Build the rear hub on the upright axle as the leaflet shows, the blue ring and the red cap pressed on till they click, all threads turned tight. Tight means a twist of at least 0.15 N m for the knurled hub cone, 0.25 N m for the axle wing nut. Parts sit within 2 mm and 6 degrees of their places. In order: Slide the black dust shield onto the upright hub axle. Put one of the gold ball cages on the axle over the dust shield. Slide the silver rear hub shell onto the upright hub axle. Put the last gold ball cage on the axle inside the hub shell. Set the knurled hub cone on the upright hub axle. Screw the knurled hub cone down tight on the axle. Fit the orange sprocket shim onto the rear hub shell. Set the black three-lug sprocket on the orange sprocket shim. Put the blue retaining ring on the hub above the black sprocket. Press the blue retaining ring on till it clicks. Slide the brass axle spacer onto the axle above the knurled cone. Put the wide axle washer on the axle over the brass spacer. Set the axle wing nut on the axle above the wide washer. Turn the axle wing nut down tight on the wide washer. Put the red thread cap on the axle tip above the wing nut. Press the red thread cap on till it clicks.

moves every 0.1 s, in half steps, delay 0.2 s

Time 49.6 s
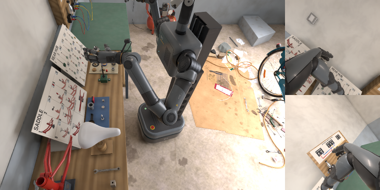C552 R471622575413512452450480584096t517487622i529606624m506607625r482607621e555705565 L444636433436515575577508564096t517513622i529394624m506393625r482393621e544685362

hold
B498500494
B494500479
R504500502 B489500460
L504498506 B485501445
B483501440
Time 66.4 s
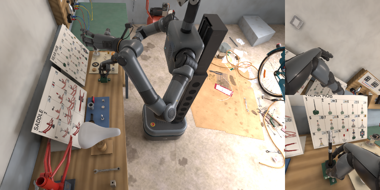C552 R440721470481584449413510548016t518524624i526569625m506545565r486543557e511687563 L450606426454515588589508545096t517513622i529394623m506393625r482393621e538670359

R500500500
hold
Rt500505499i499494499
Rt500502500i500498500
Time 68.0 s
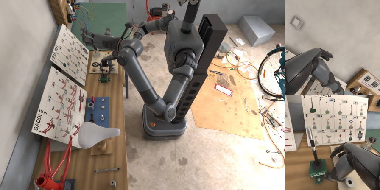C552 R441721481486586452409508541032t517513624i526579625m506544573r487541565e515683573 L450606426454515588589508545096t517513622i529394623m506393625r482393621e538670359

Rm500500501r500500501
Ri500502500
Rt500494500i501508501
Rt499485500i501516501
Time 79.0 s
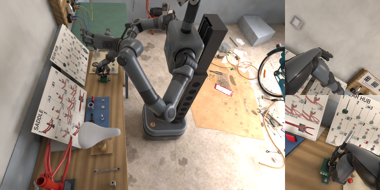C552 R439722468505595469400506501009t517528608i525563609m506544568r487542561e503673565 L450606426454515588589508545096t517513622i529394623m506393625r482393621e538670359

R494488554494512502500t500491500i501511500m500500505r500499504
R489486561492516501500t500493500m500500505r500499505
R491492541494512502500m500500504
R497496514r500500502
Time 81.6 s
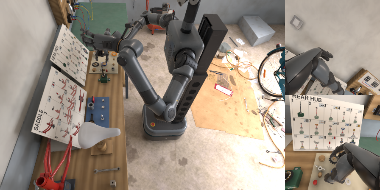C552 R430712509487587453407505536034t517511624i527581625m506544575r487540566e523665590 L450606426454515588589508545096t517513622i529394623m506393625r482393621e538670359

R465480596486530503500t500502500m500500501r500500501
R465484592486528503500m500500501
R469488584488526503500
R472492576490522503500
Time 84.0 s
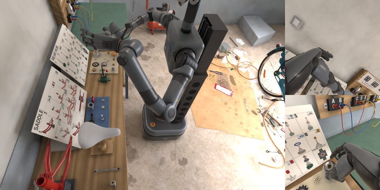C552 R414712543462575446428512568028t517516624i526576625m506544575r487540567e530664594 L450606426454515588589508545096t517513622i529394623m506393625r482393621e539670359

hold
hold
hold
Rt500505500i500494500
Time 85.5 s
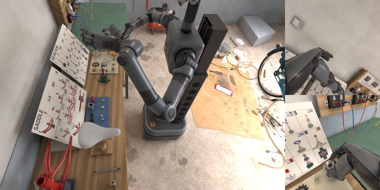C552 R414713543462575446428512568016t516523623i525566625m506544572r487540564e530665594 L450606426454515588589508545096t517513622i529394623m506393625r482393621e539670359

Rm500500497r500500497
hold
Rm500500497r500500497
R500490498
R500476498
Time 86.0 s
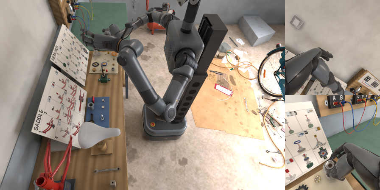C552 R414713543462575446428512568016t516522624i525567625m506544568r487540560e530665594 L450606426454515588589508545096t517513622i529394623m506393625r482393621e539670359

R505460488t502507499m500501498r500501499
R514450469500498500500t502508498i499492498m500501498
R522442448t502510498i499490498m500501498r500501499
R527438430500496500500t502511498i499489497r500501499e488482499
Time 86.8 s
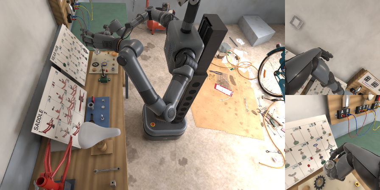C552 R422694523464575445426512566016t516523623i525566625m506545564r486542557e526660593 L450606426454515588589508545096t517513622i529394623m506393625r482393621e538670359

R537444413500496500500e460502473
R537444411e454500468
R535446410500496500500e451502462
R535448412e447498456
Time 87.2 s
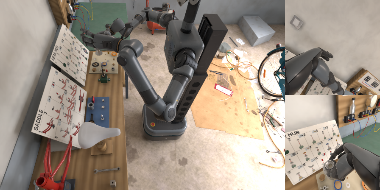C552 R429682504464575445425512565016t516523623i525566625m506545564r486542557e517660588 L450606426454515588589508545096t517513622i529394623m506393625r482393621e538670359

R534450418500496500500
R532456426
R525462438
R520472451500498500500
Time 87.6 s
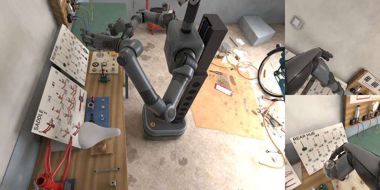C552 R437671487466575444423512563016t516523623i525566625m506545564r486542557e507660578 L450606426454515588589508545096t517513622i529394623m506393625r482393621e539670359

R514482469
R507490487
hold
hold
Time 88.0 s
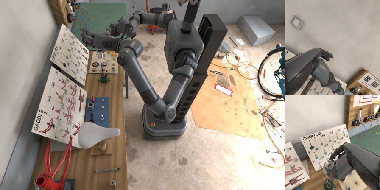C552 R440667479466576444423512562016t516523623i525566625m506545564r486542557e502660572 L450606426454515588589508545096t517513622i529394623m506393625r482393621e539670359

hold
hold
R501502488
R502504476
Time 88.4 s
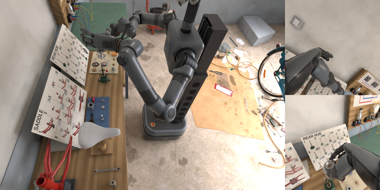C552 R440667479466575444423512562016t516523623i525566625m506545564r486542557e502660572 L450606426454515588589508545096t517513622i529394623m506393625r482393621e538670359

R501506466t505514497i499486495
R501506460e480500468
R503506466e484496475
R502504476
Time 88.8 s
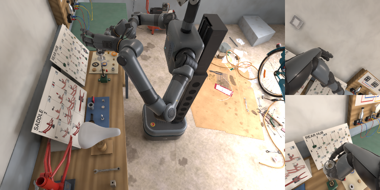C552 R440669473466575444423512562016t517523623i525566625m506545564r486542557e498660566 L450606426454515588589508545096t517513622i529394623m506393625r482393621e538670359

R501504490
R502508498
R502514500
R502522500
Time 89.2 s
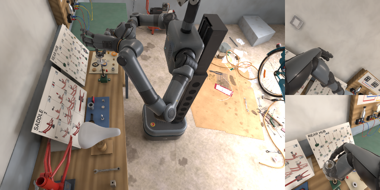C552 R440670469466576444423512562016t518523623i525566624m506545564r486542557e497661564 L450606426454515588589508545096t517513622i529394623m506393625r482393621e538670359

R500536500
R502550502
R502564502t502515497i499487496
R502572500e515526511
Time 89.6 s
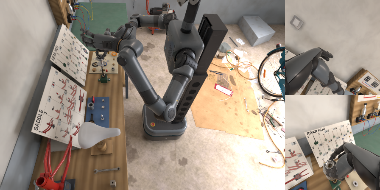C552 R440678469466576444423512562016t518523623i525566624m506545564r486542557e499664565 L450606426454515588589508545096t517513622i529394623m506393625r482393621e538670359

R502576500e515526509
R500572500e515528507
R502564500e514526503
R502552500e512522503
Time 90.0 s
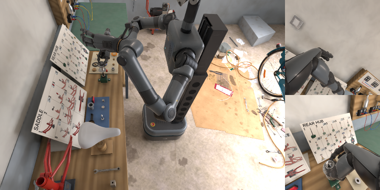C552 R440694469466575444423512562016t516523623i525566625m506545564r486542557e502670566 L450606426454515588589508545096t517513622i529394623m506393625r482393621e538670359

R502540502e508514503
R502528500
R500512500
hold
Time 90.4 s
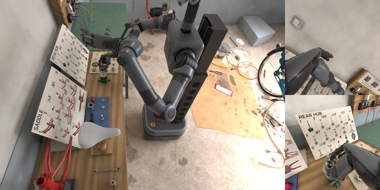C552 R440703469466575444423512562016t516523623i525566625m506545564r486542557e504674566 L450606426454515588589508545096t517513622i529394623m506393625r482393621e538670359

hold
R500502504496500498500
R498502506
hold
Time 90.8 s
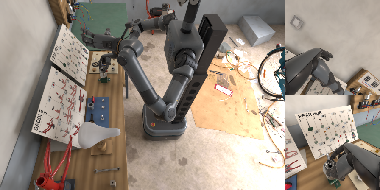C552 R440704470466575443423513562016t517523623i525566625m506545564r486542557e504674566 L450606426454515588589508545096t517513622i529394623m506393625r482393621e538670359

R500502502498500500500
hold
hold
hold
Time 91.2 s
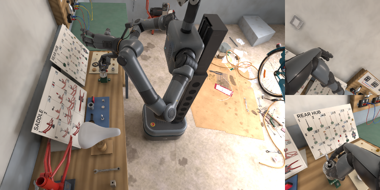C552 R440704470467574442423514562016t517523623i525566625m506545564r486542557e505674567 L450606426454515588589508545096t517513622i529394623m506393625r482393621e538670359

R500502500t502513497i499489497
Rt502503500i500502501m500499501
Rt501485502i502521503m500499505r500499503
Rt500470500i503530501m500501507r500498506
Rt499468498i503532498m500501508r500498507
Rt499478497i502520496m500500506r500499507
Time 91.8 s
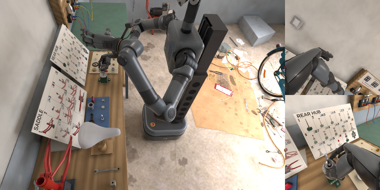C552 R440704470467574442423514562038t518510625i527585628m506544568r487541559e505674567 L450606426454515588589508545096t517513622i529394623m506393625r482393621e538670359

Rt500489497i501510497m500499504
Rt500495499
Rr500500501
Rm500500501
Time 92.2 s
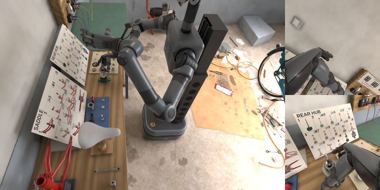C552 R440704470467574442423514562069t517487622i529601625m506544574r487540566e505674567 L450606426454515588589508545096t517513622i529394623m506393625r482393621e538670359

R504496504502500498500t500512502i500497500
R509490515t500517500i499491500
R506490533504502498500t500516497i499491499
R494500550506504496500t500512491i499494498
R479512567509504493500t500512486i500494493e515478533
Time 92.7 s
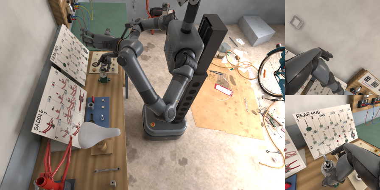C552 R441703473467576443423514563049t517503622i528592626m506544575r487540567e506673570 L450606426454515588589508545096t517513622i529394623m506393625r482393621e538670359

R466522578511506491500t500512488i499489486e515474535
R457526585513508491500t500511492i499489485e514474531
R453532587515508491500t500503497i499490490
R449534588517508491500t500503499i500497496
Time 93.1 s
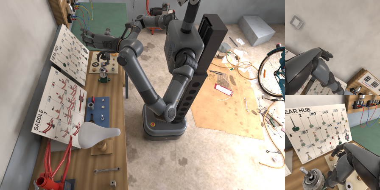C552 R434707489470581450427514567027t517517608i527579612m506544575r487540567e509669577 L450606426454515588589508545096t517513622i529394623m506393625r482393621e538670359

R449538588515508489500t500502500i500496499
R449538584515508491500t500501500i500499500
R450538582515508491500t500506499i499494498m500500498r500500498e496492500
R452538575515508491500t500499500i500499500m500499500r500500501e492492495
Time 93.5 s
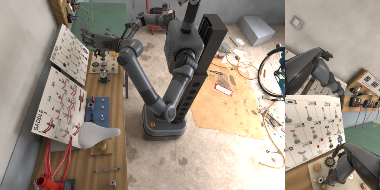C552 R423715509473588462432511572022t517520607i526574609m506544575r487540567e511667580 L450606426454515588589508545096t517513622i529394623m506393625r482393621e538670359

R457536567513508493500t500505499i499494499m500500498r500500499e491498491
R464532551510506495500t500498501i500501502m500500501r500500501e493500491
R471526540508504497500t500501500i500497500m500501500r500500499
R482518525t500498501i500502501m500500501r500500501
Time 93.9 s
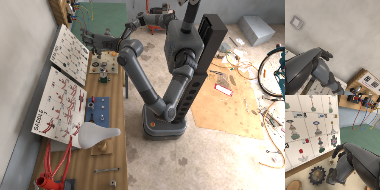C552 R414723523477593471436508577017t517523607i526569608m506544574r487540566e509666578 L450606426454515588589508545096t517513622i529394623m506393625r482393621e538670359

R493508512502502498500
hold
Rt500499500i500501500
hold
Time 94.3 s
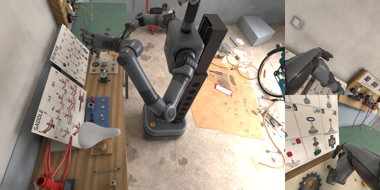C552 R412726527478594473437507578019t517522608i526571609m506544575r487540567e508666577 L450606426454515588589508545096t517513622i529394623m506393625r482393621e539670359

R500506498
R498516496
R498526496502500502500
R496530496
R498530494
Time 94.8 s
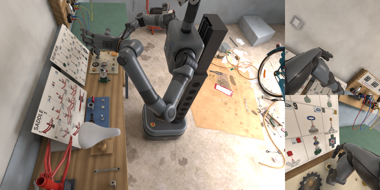C552 R411728526478594474437507578020t517521608i526571609m506544575r487540567e508668576 L450606426454515588589508545096t517513622i529394623m506393625r482393621e539670359

R498522496
R498514496
hold
hold
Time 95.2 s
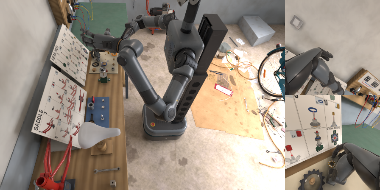C552 R411733525477594474437506578020t517521607i526571609m506544575r487540567e508670574 L450606426454515588589508545096t517513622i529394623m506393625r482393621e538670359

R498506498
hold
Rt500505501i499496501 L498500498
hold
Ri499495500
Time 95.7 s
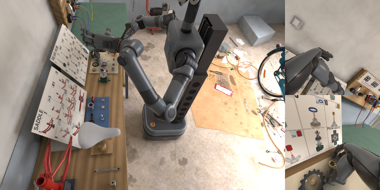C552 R411733525477594474437506578019t517522607i526571609m506544575r487540567e508670574 L451606426454515588589508545096t517513622i529394623m506393625r482393621e539670359

Ri499495500
Ri500495500
Ri500495500
R498506504t501503500i500495500 L496500504
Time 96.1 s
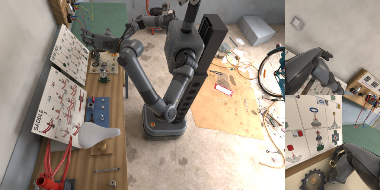C552 R411733524477594474437506578013t517525607i526565609m506544575r487540567e508670574 L451605425454515588589508545096t517513622i529394623m506393625r482393621e539670359

Rt500504500i499495500
Rt500501500i500499500
Rt501502500i500498499m500500499r500500499
Rt501503499i500497498m500500497r500500497
hold
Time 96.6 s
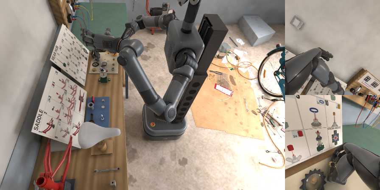C552 R411733525477594474437506578010t517526607i525561609m506544574r487540567e508670574 L450605426454515588589508545096t517513622i529394623m506393625r482393621e538670359

Rt500503499i500495498m500500497r500500497
Rm500500497r500500497
Rm500500497r500500497
Rm500500497r500500497
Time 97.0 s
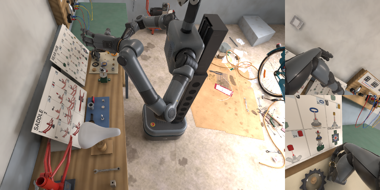C552 R411733524477594474437506578009t517527607i525562609m506544571r487540563e508670574 L450605426454515588589508545096t517513622i529394623m506393625r482393621e538670359

hold
R500500504m500500497r500501498
R500486504
R502468494500496500500
R510454479500492500500t500501499i500496498r500501499e497476510 L502500500
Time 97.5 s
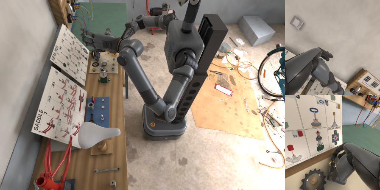C552 R411733525477594474437506578009t517528608i525562610m506544567r487541560e508670575 L450606426454515588589508545096t517513622i529394623m506393625r482393621e538670359

R521446460500486500500m500500501r500501500
R528442444502482500500m500500502r500500501
R533438434502480500500 L500500498
R536438429500480500500r500499502
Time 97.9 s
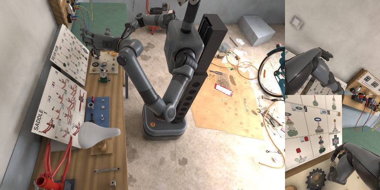C552 R414723519479594473432506573009t517528608i525562610m506544566r487542559e507665576 L450606426454515588589508545096t517513622i529394623m506393625r482393621e538670359

R538438427500480500500e487478493
R538440425500480500500e483478489
R538442425500480500500e483482487
R540444423500478500500m500500501e481484483
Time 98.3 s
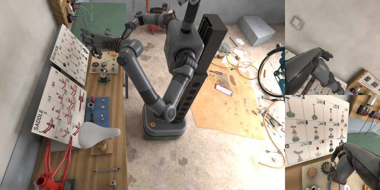C552 R422709503482594471421504562009t517528607i525562610m506544568r487541561e505661575 L450606426454515588589508545096t517513622i529394623m506393625r482393621e539670359

R540444425500478500500 L500500502
R538446427500480500500
R535448431500482500500
R533456436500484500500
